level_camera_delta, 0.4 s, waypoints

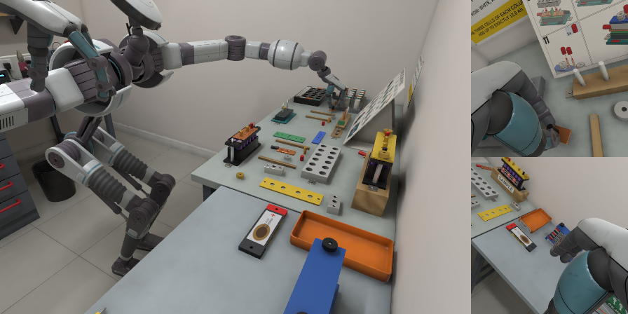R -299 135 498, 1 100 0, 98 -1 -19, 119, tips 21 -14 152, 30 130 154, 6 130 155. L 539 457 1412, 0 100 0, -100 0 9, 0, tips 21 -46 153, 24 -73 155, 8 -54 86. Base. Camera 1296, 1 49 87, 100 -2 0

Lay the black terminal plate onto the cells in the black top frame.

R500500500t500500500i500500500 L487420486500501500500t501487496i502513495m500500495 B500500500
